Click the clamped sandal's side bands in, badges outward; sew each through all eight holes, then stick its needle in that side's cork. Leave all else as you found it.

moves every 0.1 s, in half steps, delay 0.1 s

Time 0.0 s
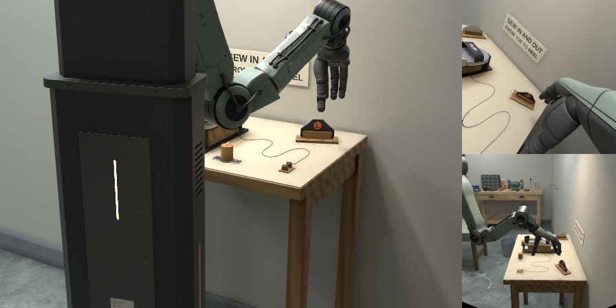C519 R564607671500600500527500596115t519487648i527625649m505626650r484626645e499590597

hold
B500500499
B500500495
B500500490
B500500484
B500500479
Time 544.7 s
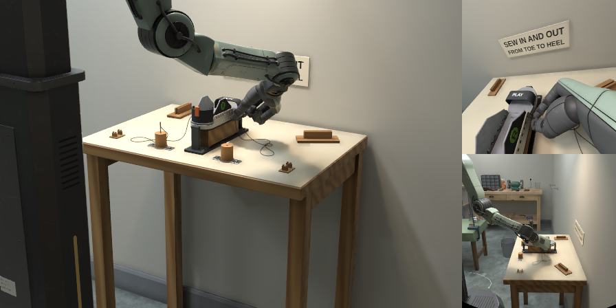C519 R508626698430567526553524581000t520545649i522564651m508553590r487548580e467555611

Rt500505500i501495499
Ri500497499
Rt500507500
Rt500507499i500501500
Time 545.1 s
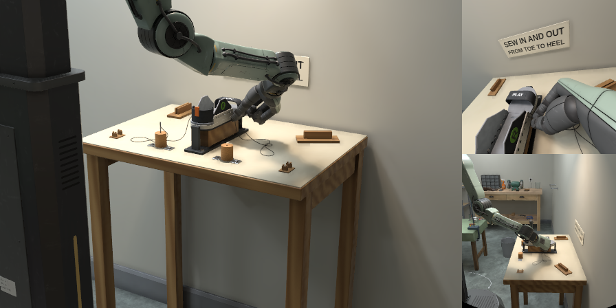C519 R508626698430567526553524581000t520547650i523561650m508553590r487548580e467555611

Rt501507498i501496499m500500499r500500499
Rt501510496i502491497m500499496r500500496
Rt501507497i501492498
R500500500t500505498i500494498m500500496r500500496
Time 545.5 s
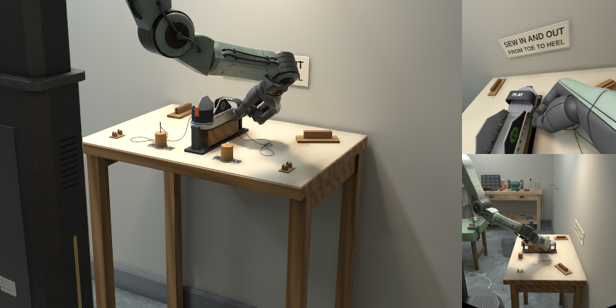C519 R508626698430567526553524581000t519549649i523563651m508552588r487549578e467555611

Rm500500496r500501497
Rt501507498
Rt501508498m500500498
hold
hold
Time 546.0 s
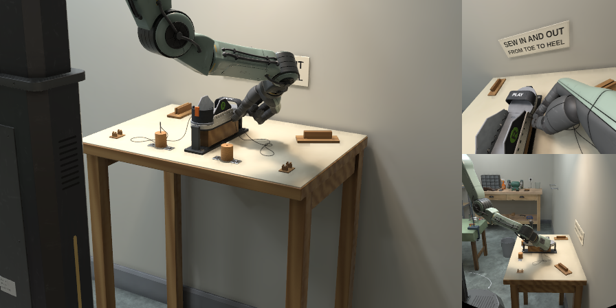C519 R508626698430567526553524581000t519548650i523561650m508552582r487550574e467555611

Ri501495498
Rr500500499
Rt501509498i501494498
hold
Rm500501499
Rt501511497
Ri501494498r500500499
R502494501m500500499
R503488499r500501499
R504484500m500500499r500501499
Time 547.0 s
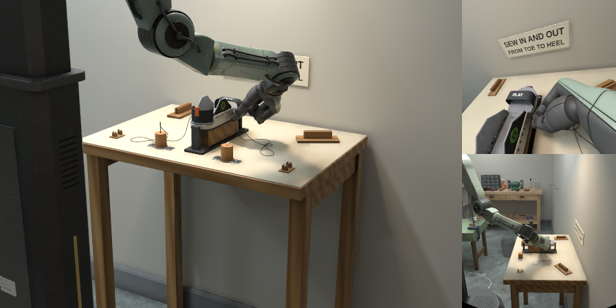C519 R509626698430567526553524581000t518547650i523560650m508553581r487550572e467555611

R502484501m500500499
R503486504500498500500t502512497m500500499r500500499
R503488504i501493498m500500499
R503488504m500500499
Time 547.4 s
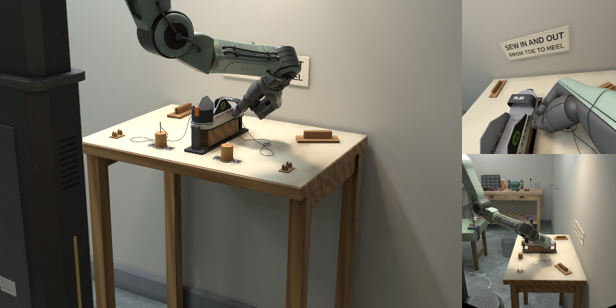C519 R509622698430567525553524582000t519547650i523560650m508553580r487550571e467555611

R500490504m500500499r500500499
R499494502m500500499
hold
Rt502511497i502491497m500500499r500501499
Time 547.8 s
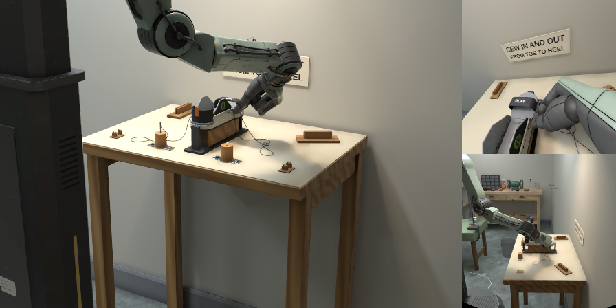C519 R509620699430567525552524582000t518549650i522562650m508553579r487550570e467555611

Ri502490497
Rt502511496
Rm500501499
Rt502512496r500500499
Rm500501499
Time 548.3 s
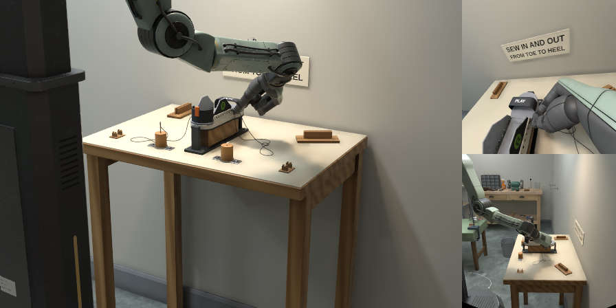C519 R509620699430567525552524582000t519548650i523561650m508554577r487551568e467555611

Rm500500499
hold
Rm500500499
hold
R498496504
R497494505
R497494505r500501499
R498494504
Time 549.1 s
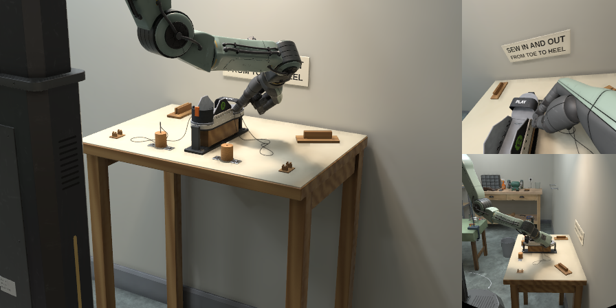C519 R509620699430567525552524582000t519548650i523561650m508554576r487551568e467555611

R501496503
R503496504
R504496502
Ri501491497
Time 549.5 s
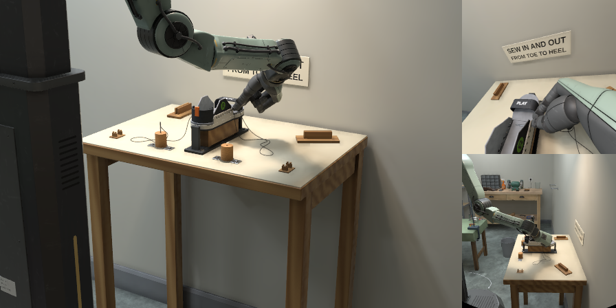C519 R509619700430567525552524582000t519548650i523561650m508554576r487552567e467555612

hold
hold
Rt502513496
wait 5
R502498501
hold
R503498499
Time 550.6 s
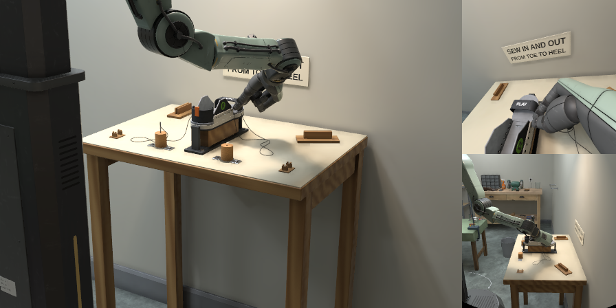C519 R510618700430567525552524582000t518548650i523561650m508554576r487552567e467555612

R503498499
hold
R502498501
R502500501
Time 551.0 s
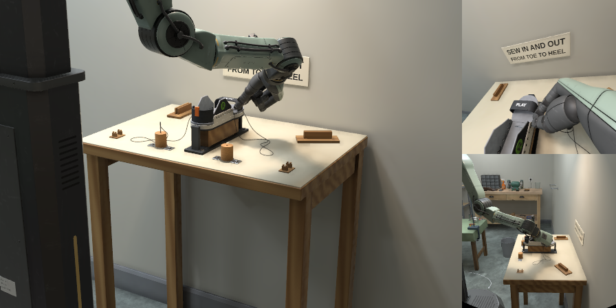C519 R510618700430567525552524582000t518548650i523561650m508554576r487552567e468555612

hold
hold
Rt501503499i499501500m500500501r500499501
Rm500499506r500498505
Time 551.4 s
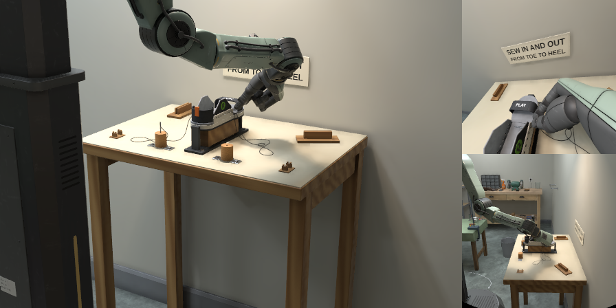C519 R510618700430567525552524582000t518548650i523561650m508554576r487552567e468555612

Rm500498509r500497508
Rm500499509r500498508
Rm500500506r500499506
Rt502504499m500500504r500499504
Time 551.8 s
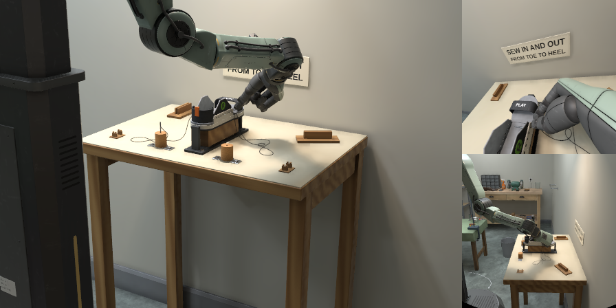C519 R510618700430567525552524582000t518547650i522561650m508552585r487549576e468555612

Rt502503499i500501500
Rm500500502r500500502
Rt501503499
Ri500502501
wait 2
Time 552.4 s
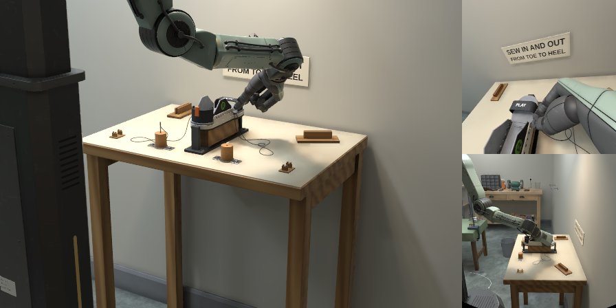C519 R510618700430567525552524582000t518546650i523561650m508553589r487549579e468555612

Rt501504499
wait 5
Ri500499500
hold
Rt501505499
Rt501506498i500497499m500500499r500500499
Rm500500498r500500498
Rt501504499m500500497r500500497
Rt502505499i501496499m500500497
Rm500500497r500500497
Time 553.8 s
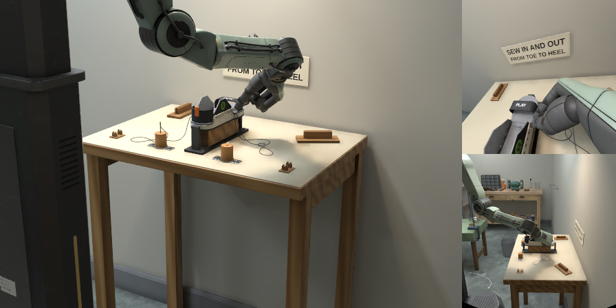C519 R510618700430567525552524582000t518548649i522563651m508553586r487549577e468555612

Rt502504499i501497499
Rt501503499i500498499r500500499
Rt501501499i500501500m500500502r500500502
Rm500500503r500500503
Rt501502499m500500504r500500503
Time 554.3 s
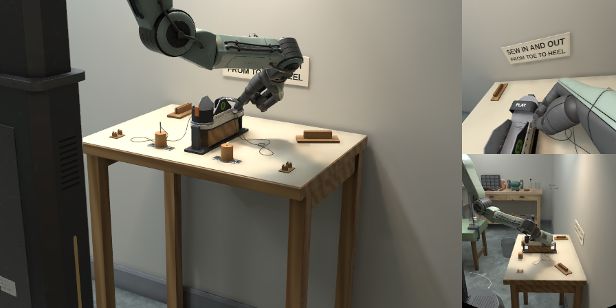C519 R510618700430567525552524582000t518546649i523561650m508553585r487549575e468555612

Rt501503499r500500502
Rt501504499i500502500
Rr500500501
hold
hold
hold
Rt501503499
hold
hold
Rt501504499
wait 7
Rt501503499i500503501
hold
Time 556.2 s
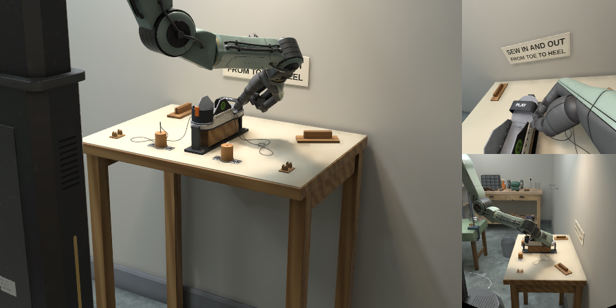C519 R510618700430567525552524582000t518546649i523560650m508553589r487549579e468555612

Rt501504498i500502500r500500499
Rt500505498i500498499m500500498r500500498
Rm500500496r500500496
R503498499t501504499i500501500
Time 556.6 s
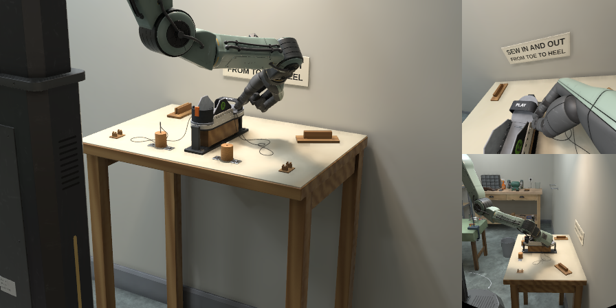C519 R510618700430567525552524582000t518546648i524560650m508553588r487549578e468555612

hold
R502498501
R502498501t501504499i500502500
hold
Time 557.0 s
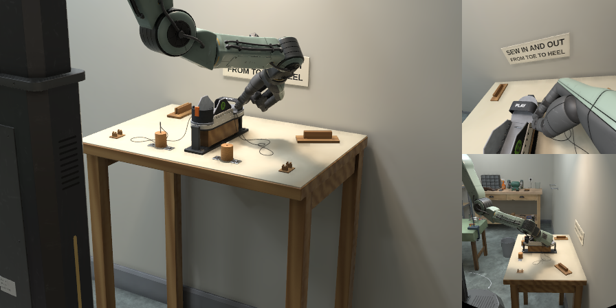C519 R511617700430567525552524582000t518546648i524560650m508553585r487549575e468554612

hold
hold
Ri500503500
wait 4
Rt500503498
hold
hold
Rt500504499i500502500m500500499r500501499
R499500497503502499500i500503500
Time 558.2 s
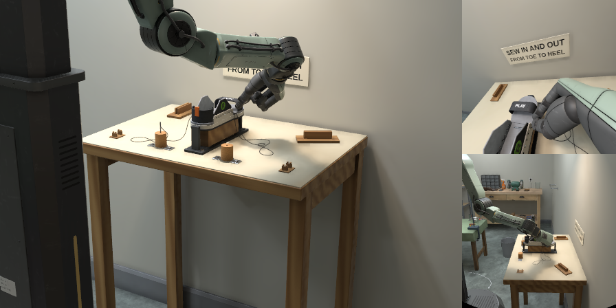C519 R511617700430567525552524582000t518546648i524560650m508553585r487549575e468554612

R499502490512506495500t501500500i500507501m500500501r500500501
R499506486521510491500t500493500i499514502m500500504r500499504
R498506483526510489500t501490500i499518502m500500505r500499505
R496506482527510488500t500492500i497517502
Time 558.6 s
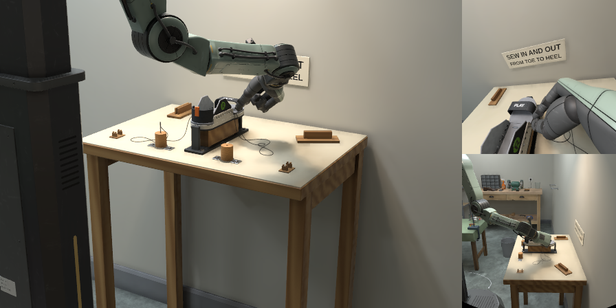C519 R511618699435567536557512581000t518542648i524565651m508553587r487549577e464557608

R498508483529510489500t501497500
R497508485528510490500i499500498
R498508483526512489500t501501501i500496498
R498508483526512489500t500501501
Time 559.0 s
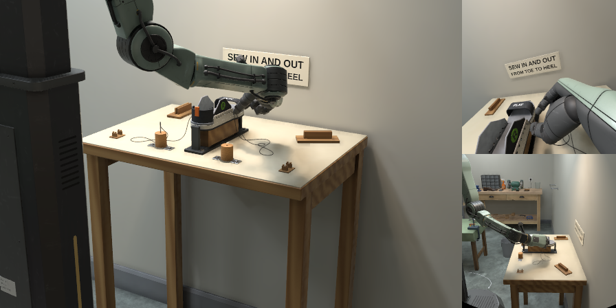C519 R511619696444562554563490577008t519537648i522576651m508553589r487548579e457560602

R498508483526512489500t500502501i499498500
R498508487523510492500
R499506493514504496500t500501500
hold
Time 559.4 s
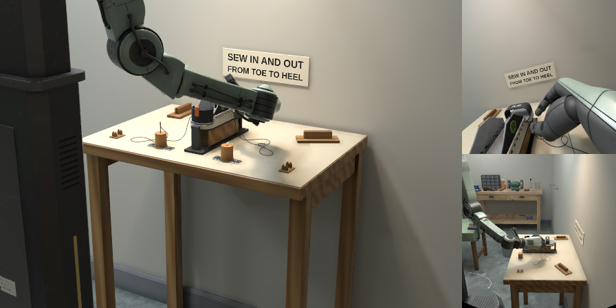C519 R511621693453555569568473568005t519539649i521574651m508553589r487548579e452562598

R500498500500500500500t500501500
hold
hold
R499500502
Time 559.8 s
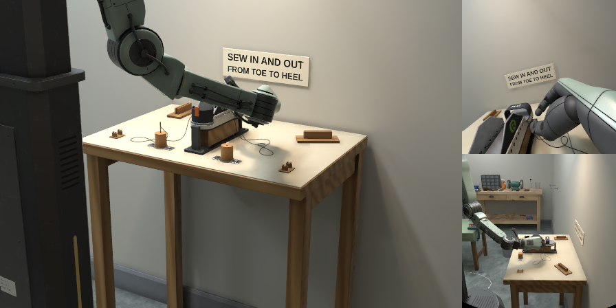C519 R511621693453555569568472568004t519540649i521574651m508553589r487548579e452562598

hold
hold
hold
R500498504488496505500
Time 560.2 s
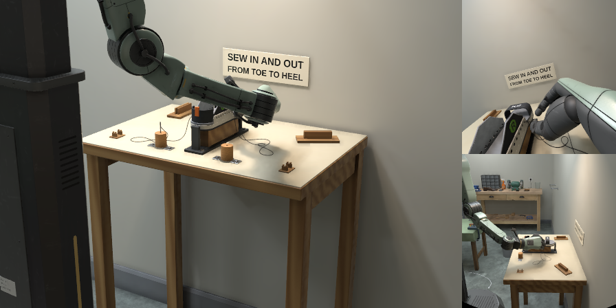C519 R511621693453555569568472568004t519540649i521574651m508553589r487548579e452562598

R500496509475492512500
R501496510470490513500
R501498510470488513500
R500498512470488513500
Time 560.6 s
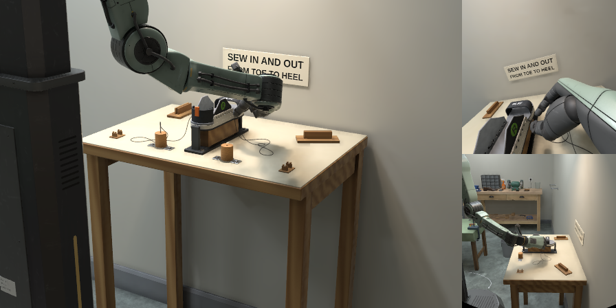C519 R511620694445562556565490575004t519540649i521574651m508553589r487548579e454561599

R500498512468490512500
R500498509468490512500
R500496509473490512500
R502498505483494506500
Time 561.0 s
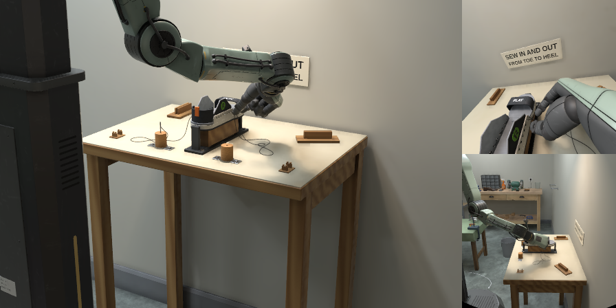C519 R510620696436566538559512580004t519540649i521574651m508553589r487548579e461559605

hold
R500500500500500500500
hold
hold
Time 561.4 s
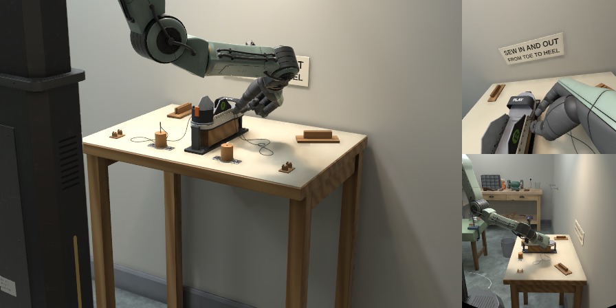C519 R510620696433567532557520580004t519540649i521574651m508553589r487548579e464557607

R500500500
hold
hold
R498506504t500502500i500498500
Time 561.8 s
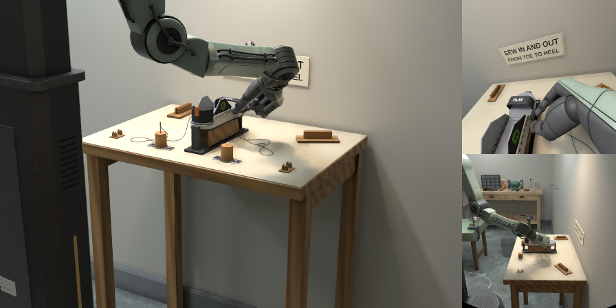C519 R510620696433567532557519580004t519540649i521574651m508553589r487548579e464557607

R496512507
R495516509
R495516509i500498500
R493512508
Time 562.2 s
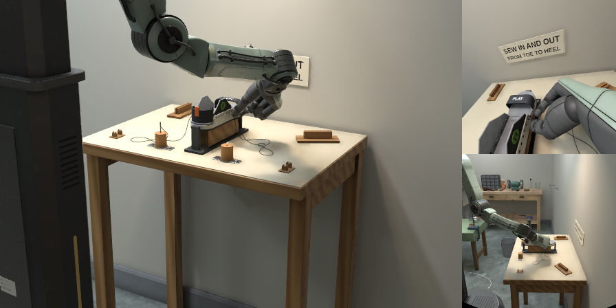C519 R509623698433567532557519580001t519542649i521572651m508553589r487548579e464557608

R493508505
R495504504i500500499
R499502502
hold
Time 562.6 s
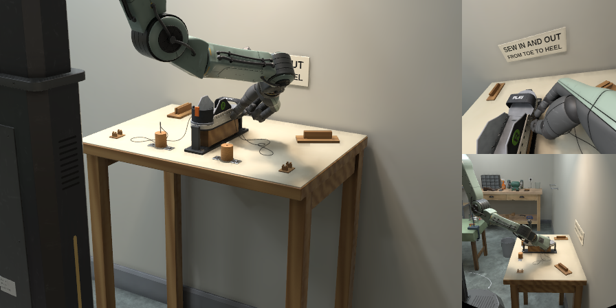C519 R508625699433567532557519580001t519542649i521570651m508553589r487548579e464557609

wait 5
Rt500504500i500498501
Rt500506500i500496501
Rt500506500i501495500
Rt500506499i501493499
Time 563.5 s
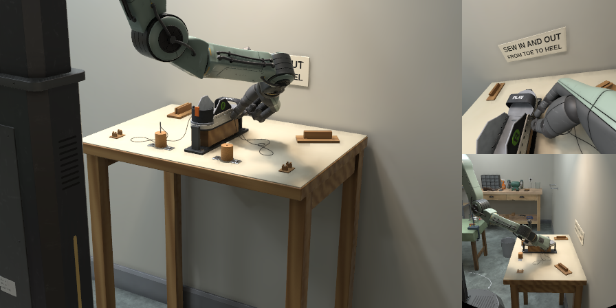C519 R509625699433567532557519580000t519545649i521569651m508553589r487548579e464557609

Rt500503499
Rt501506498i502490497m500500497r500500498
Rt501508497i502488496m500500496r500500496
hold
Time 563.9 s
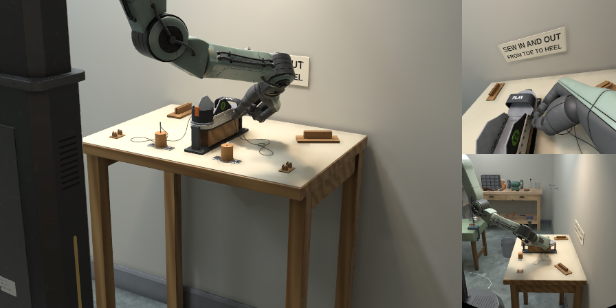C519 R509625699433567532557519580000t520549648i522565651m508553589r487548579e464557609

Rm500500496r500500496
Rm500500496r500500497
Rm500500496r500500497
Rm500500496r500501497
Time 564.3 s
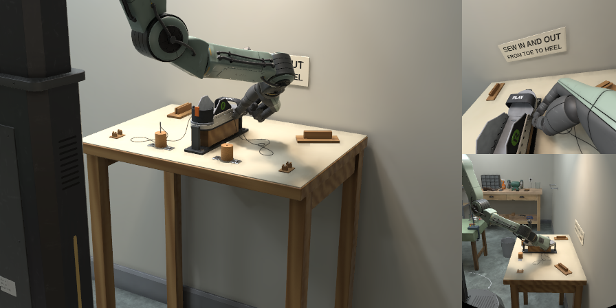C519 R509625699433567532557519580000t520550648i522563650m508553583r487549574e464557609

Rm500500496r500501497
Rr500501497
Rm500501497r500501497
hold
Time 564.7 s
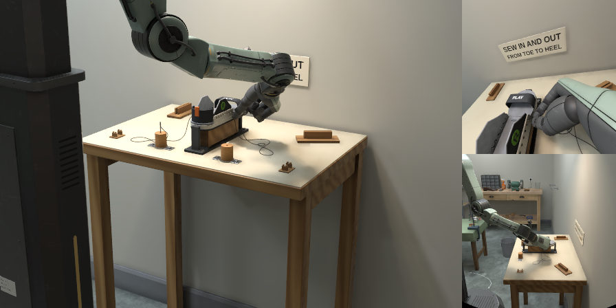C519 R509625699433567532557519580000t520550648i522563650m508553579r487549571e464557609

R496500498m500501498r500501498
R494498494r499502499
R493498492
R493498492
R491498491
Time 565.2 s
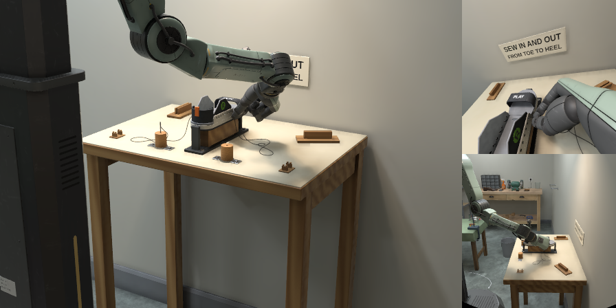C519 R508624698433567532557519580000t520550648i522563650m508554576r486552567e463557608

R491498491
R492498493
R492498493
R491498495
